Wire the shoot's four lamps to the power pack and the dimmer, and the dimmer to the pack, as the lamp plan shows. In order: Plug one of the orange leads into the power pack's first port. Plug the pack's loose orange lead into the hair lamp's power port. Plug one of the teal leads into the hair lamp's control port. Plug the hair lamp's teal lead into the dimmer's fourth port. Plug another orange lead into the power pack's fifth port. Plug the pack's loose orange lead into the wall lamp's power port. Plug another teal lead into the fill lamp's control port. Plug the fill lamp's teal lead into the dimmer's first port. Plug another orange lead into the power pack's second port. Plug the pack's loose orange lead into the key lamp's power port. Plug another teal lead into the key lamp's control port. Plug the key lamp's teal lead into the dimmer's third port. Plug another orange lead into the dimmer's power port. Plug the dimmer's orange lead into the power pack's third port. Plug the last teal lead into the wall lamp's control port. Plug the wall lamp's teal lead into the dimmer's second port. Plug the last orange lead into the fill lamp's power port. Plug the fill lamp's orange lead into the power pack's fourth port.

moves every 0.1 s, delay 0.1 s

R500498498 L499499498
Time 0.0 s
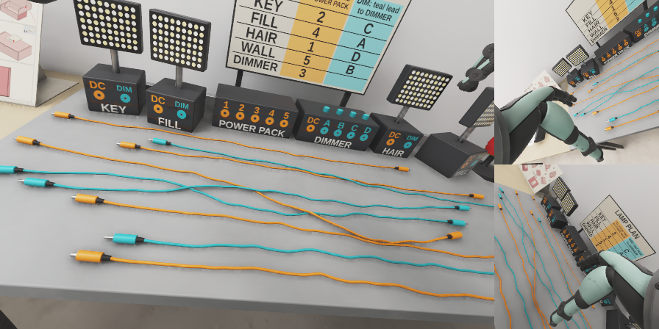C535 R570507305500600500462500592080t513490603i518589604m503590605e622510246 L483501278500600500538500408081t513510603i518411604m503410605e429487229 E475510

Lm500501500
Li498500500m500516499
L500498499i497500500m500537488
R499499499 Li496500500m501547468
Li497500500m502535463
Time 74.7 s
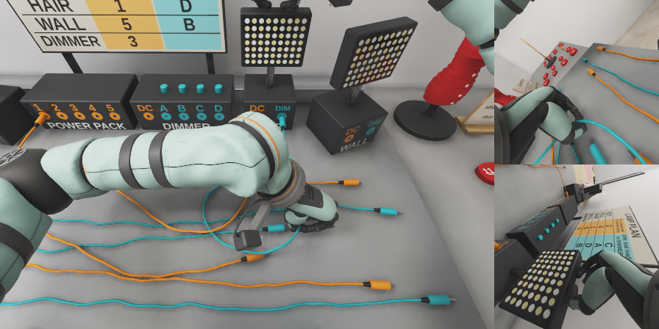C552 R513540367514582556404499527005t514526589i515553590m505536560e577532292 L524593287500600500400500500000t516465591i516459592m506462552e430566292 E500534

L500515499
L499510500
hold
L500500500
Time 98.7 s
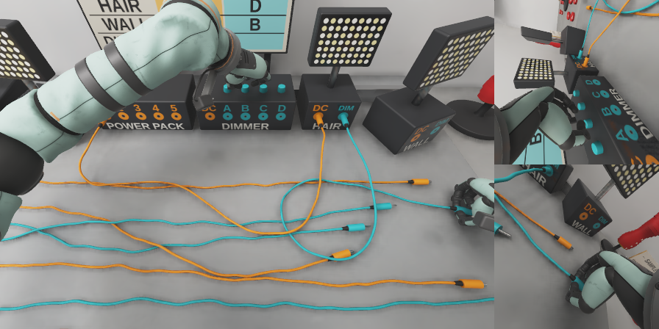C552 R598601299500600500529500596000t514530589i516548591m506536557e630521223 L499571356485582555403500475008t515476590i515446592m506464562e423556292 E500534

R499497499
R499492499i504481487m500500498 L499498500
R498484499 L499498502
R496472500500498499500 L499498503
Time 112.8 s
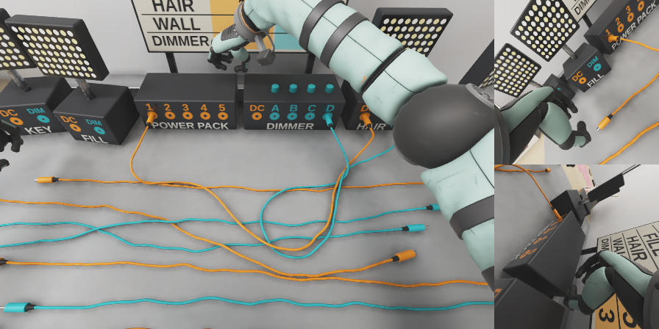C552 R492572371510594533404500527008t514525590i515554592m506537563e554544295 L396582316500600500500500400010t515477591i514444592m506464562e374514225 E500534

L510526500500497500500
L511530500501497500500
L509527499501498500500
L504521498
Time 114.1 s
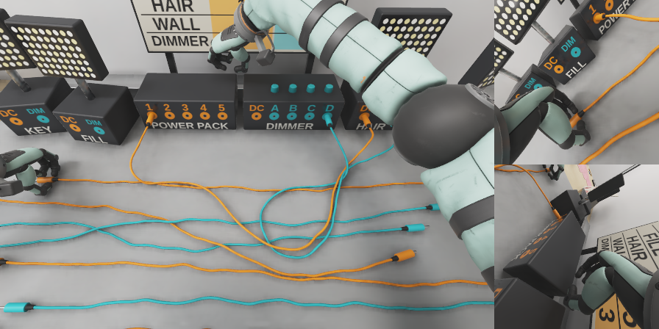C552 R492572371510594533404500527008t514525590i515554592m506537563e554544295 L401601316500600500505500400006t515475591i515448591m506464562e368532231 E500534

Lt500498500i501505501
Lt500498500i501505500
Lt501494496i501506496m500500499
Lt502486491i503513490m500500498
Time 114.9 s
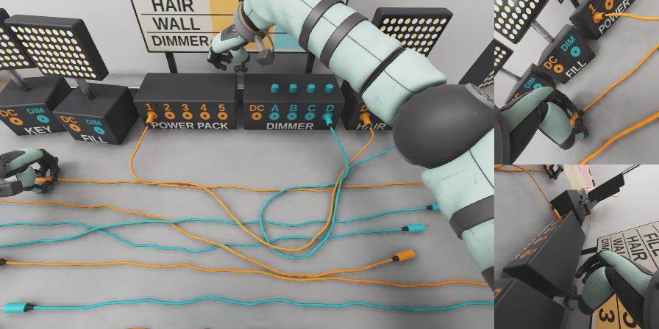C552 R491572371510594533404500527008t514525590i515554592m506537563e554544295 L401601316500600500505500400000t515471589i516453590m506464559e368532231 E500534

hold
Li504519487m500500497
hold
hold
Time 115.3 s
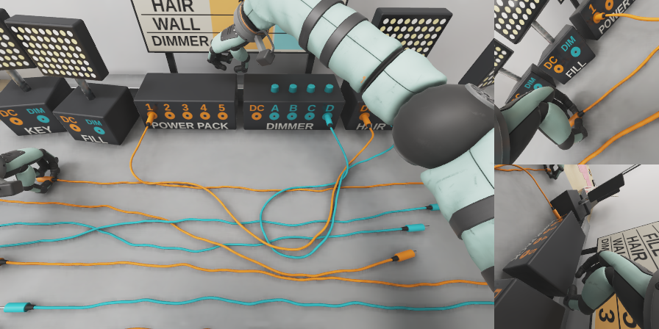C552 R491572371510594533404500527008t514525590i515554592m506537563e554544295 L401601316500600500505500400000t514470589i516453591m506464555e368532231 E500534

L500499499t504481488i504519486m500499498
hold
hold
R501500498 L500492499
R501501499 L501484499
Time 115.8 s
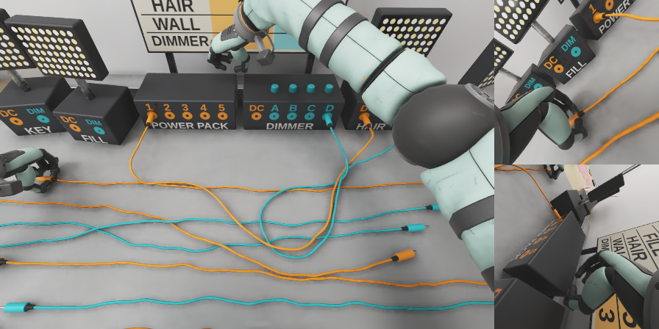C552 R491572371510594533404500527008t514525590i515554592m506537563e553544295 L401601316500600500505500400000t514471589i516453591m506463553e368532231 E500534

R502501499 L504471499500501501500
R502501498 L510462500500504501500
R503501498 L526464505500512500500
R502502498 L541471510500521500500
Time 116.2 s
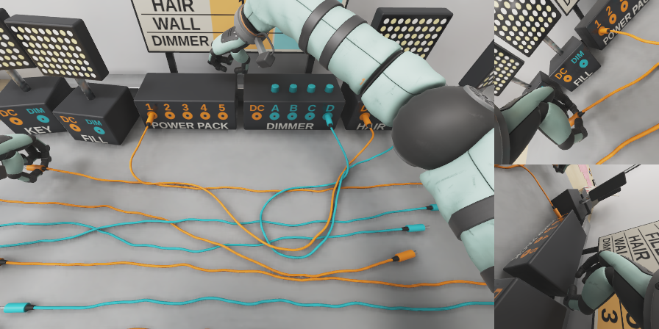C552 R492573371510594533404500527008t514525590i515554592m506537563e554545295 L403590317500600500502500400000t514470589i516453591m506463553e370526229 E500534

R501503499 L550483512500527500500
R501503499 L555493514500529500500
R501503498 L558496514500530500500
R502503498 L559496514500530499500t505481489m500499500
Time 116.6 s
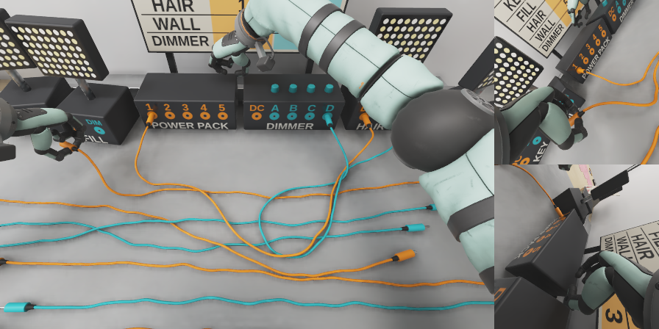C552 R492575371510594533404500527008t514525590i515554592m506537563e554546295 L424583322499600500465500406000t514470589i516453591m506463553e370544243 E500534

R502503498 L559496513501530499500
R501503498500500501500 L558496513501530500500
R501503498 L557496514501529500500
R501503498 L558496514501529499500
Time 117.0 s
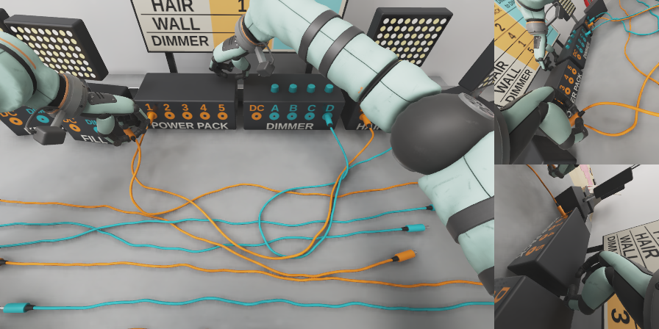C552 R492577371509594533404500527008t514525590i515554592m506537563e554547295 L449582329499600500426499432001t515470589i516453591m506462553e381556264 E500534

R501502497 L558496513500530499500
R501501497 L556496513500529500500
R502500498 L549498511501525500500
R502500498 L539502510501520499500
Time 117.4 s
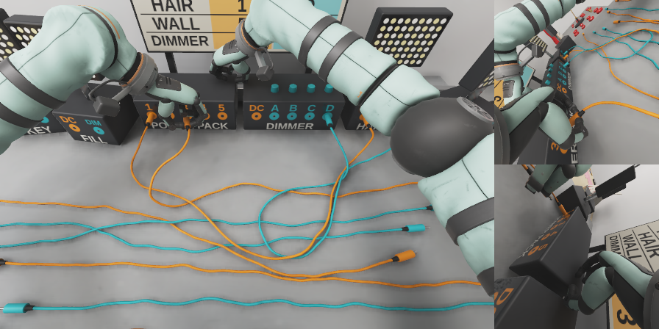C552 R492579371509594533404500527008t514525590i515554592m506537563e555548295 L475581335499600500404499473001t515470589i516453591m506462553e403560283 E500534

R500500498 L526511510501514499500
R500501498 L513519509501508500500
R500502498 L503521508501503500500
R501503498 L498518508
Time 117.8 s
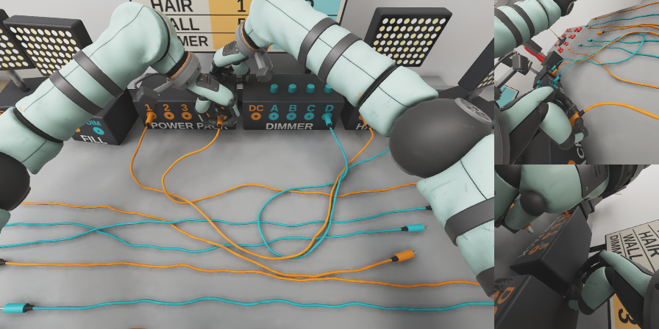C552 R491579371509594533404499527008t514525590i515554591m506537563e554549295 L487586340500600500400500496001t515470589i516453591m506462553e417562289 E500534

R501504497 L497510508
R501505498 L498504507
Rt501499501 L500501504500500500500
hold
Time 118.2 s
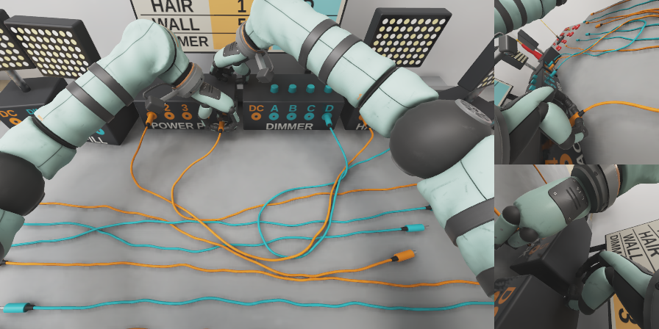C552 R492580371509594533404499527008t514525590i515554591m506537563e555549295 L486592344500600501400500497001t515470589i516453591m506462553e420565289 E500534

Ri500500502
hold
hold
Lt504482490i505519485
L500498500
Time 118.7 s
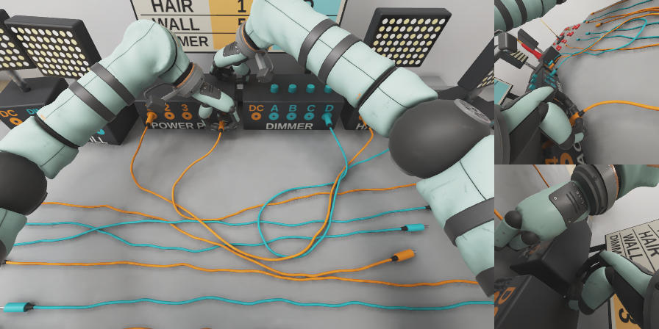C552 R492580371509594533404499527008t514525590i515554591m506537563e554549295 L487592344500600501400500497001t515470589i516453591m506462553e420565290 E500534

L500498501
Rt502499502i500500503
hold
hold
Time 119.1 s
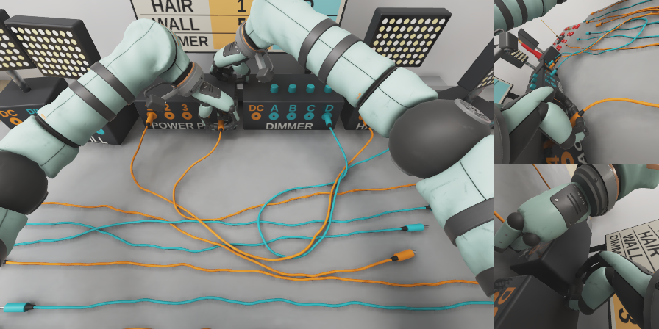C552 R492580371508594533404499527008t514525590i515554591m506537563e554549295 L486592344500600501400500497001t516471589i516453591m506462553e420565290 E500534

Rt502498501
L500498501
L501498502500501500500
Ri500501502 L501498503500502500500
L500498504500503500500
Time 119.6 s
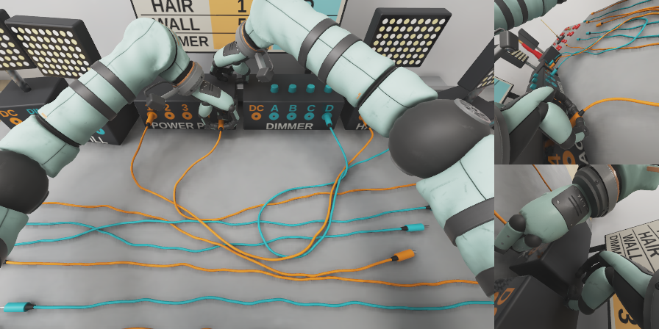C552 R492580371508594533404499527008t514524591i515554592m506537563e554549295 L487592345500600501400500498001t516471589i516453591m506462553e421564290 E500534

L500498504500503500500
Rt501500500i500502502 L499499504
Rt499501499 L499499505
L499499506
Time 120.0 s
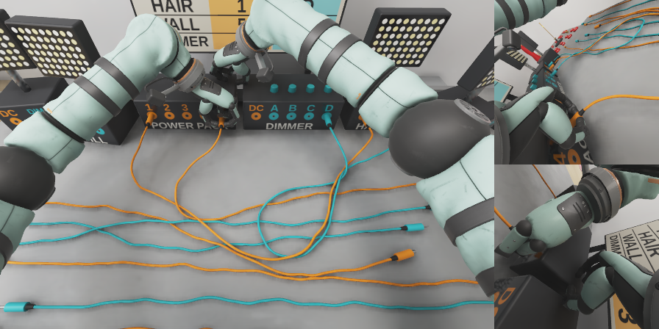C552 R492580372508594533404499527009t516523591i515554592m506537563e554549296 L486592347500600500400500501001t517471589i516453591m506462553e423563291 E500534

L498499506
L498499507
Ri500500502 L498500508
L497500508
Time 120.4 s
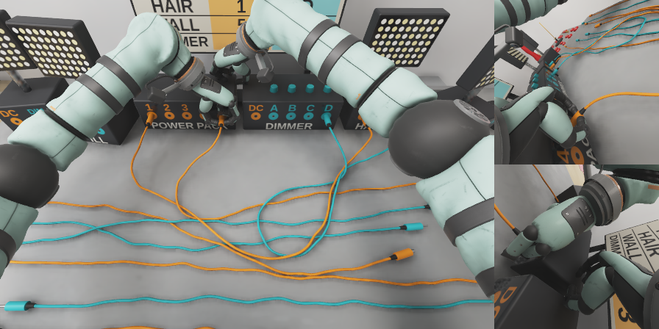C552 R492580372508594533404499528009t515524590i514555592m506537563e554549296 L486591349500600501400500501001t519471589i516453591m506462553e425563292 E500534

L498499506
Lt499481488i505519486
hold
Ri500499501
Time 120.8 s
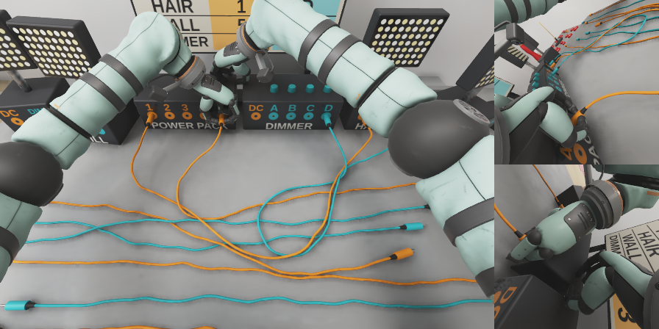C552 R492580372508594533404499528009t515524590i514555592m506537563e554549296 L486592350500600501400500502001t520471589i516453591m506462553e426563293 E500534

hold
R500503499t500498500i500501501 L498499503t499490495i502510494
R501497498500500500500i500502501 L499499499500500500500t500501500i500501500
R501495498 L500498498i499500500
L500498498t500501500i500499500
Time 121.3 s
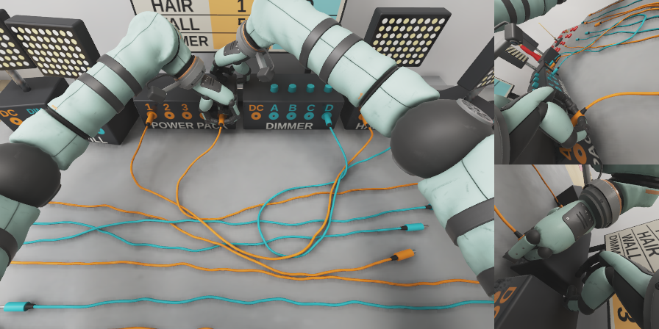C552 R492579371508594533404499528011t515523590i514556593m506537563e555549295 L486591349500600502400500502003t520472590i516452592m506462553e425563292 E500534

Ri500500499 Lt500501499i500499499
R501497497 Lt500502500i500498499
Lt499504500i499497499
hold
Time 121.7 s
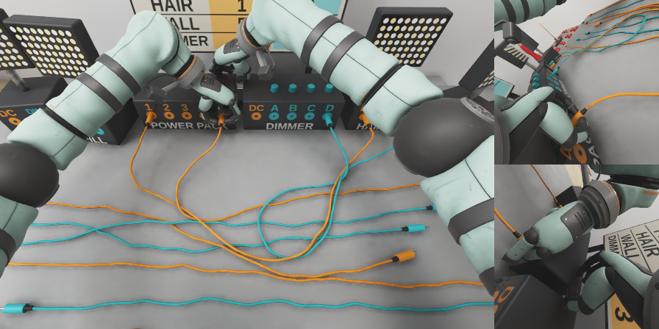C552 R492578371508594533404499528011t515522590i514556592m506537563e556548295 L486591349500600501400500502006t520474590i515450591m506462553e425562291 E500534

Lt500500499
Lt500498500
R501495496 L501494497
R502487493500501501500 L501486494
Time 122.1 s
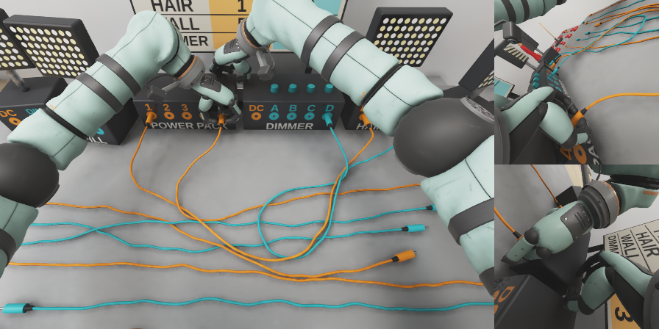C552 R492578371508594533404499528011t515522590i514556592m506537563e556548295 L487591348500600501400500502008t519475589i515448591m506462553e425562291 E500534

R511483488500505501500 L500478485i500499500m500501501
R524486481498509502500 L500472473t498500500m500501504
R535492475497514504500 L499465473504495502500t497501501i500498501m500500505
R543500471496519505500 L496455485510488504500t497501501m500500505
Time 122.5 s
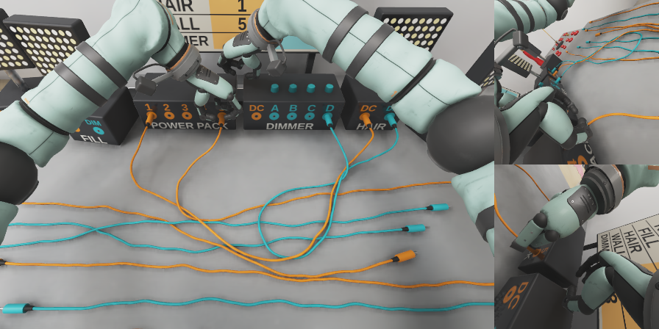C552 R499572365509595531407497537011t515522590i514556592m506537563e566547295 L486581341499600503400499501007t518475590i515447591m506463555e420560290 E500534

R546505468495522505500t500501500i500499500 L503449498514484505500t497501501m500500505
R545506465495525506500 L516449508516481505500
R542507462494527506500e545494480 L527453513516481505500m500501503
R539508458493529506500 L535456513516482505500
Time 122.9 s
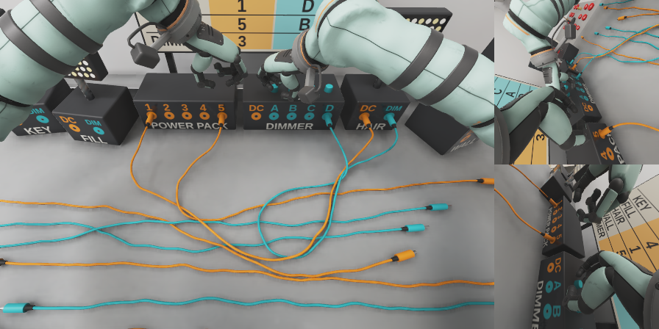C552 R518574350510597523427492567010t515523590i514556592m506537563e590548288 L490560342489597523404495474009t515476591i515446592m506463561e416547291 E500534

R535508456493531507500 L540458513515483505500
R530508454493533507500 L543461511514485505500
R523508453493533507500 L545466509513487504500
R514507455493532507500 L546470508512488503500
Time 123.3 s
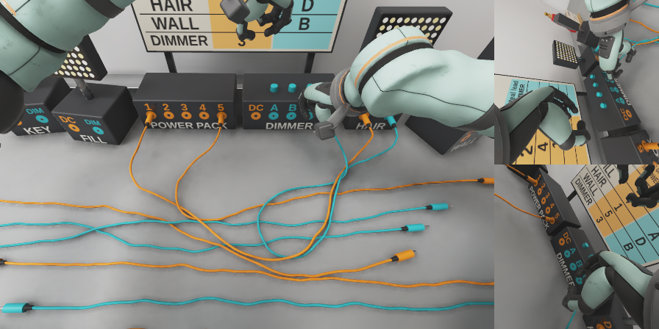C552 R532578330507599510467493594010t515523590i514556592m506537563e606544278 L507542349474589538413495450009t515476591i515446592m506464562e434531294 E500534

R506506462494528506500 L540476507510490503500
R500504471495521504500 L530483505508493502500
R497502482496513502500 L518490502505496501500
R497500492 L506496500
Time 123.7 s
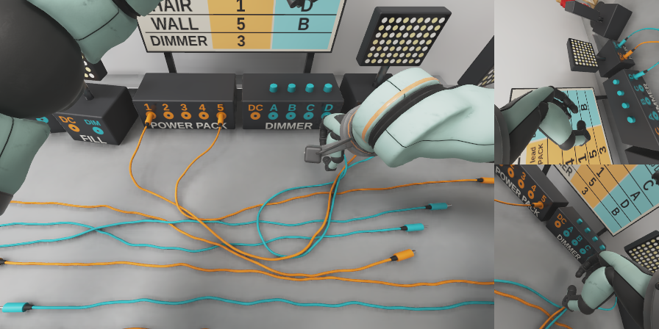C552 R534581316500600501503499600010t515523590i514556592m506537563e607538276 L522533352465583544421499439009t515476591i515446592m506464562e455522291 E500534

hold
hold
L499499498501500500500
hold
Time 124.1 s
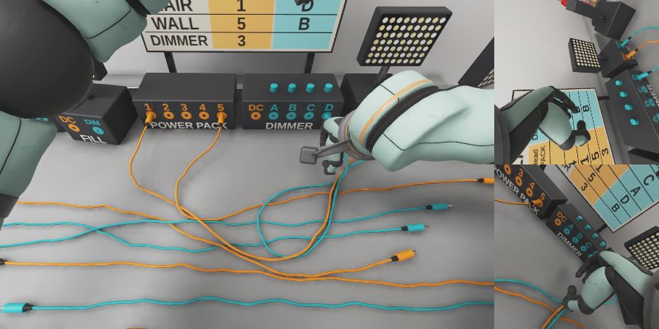C552 R534581314500600500506500600010t515523590i514556592m506537563e607537277 L523533352464582545421500438009t515476591i515446592m506464562e458521290 E500534

hold
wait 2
R497499499
R496499500 L498499498
hold
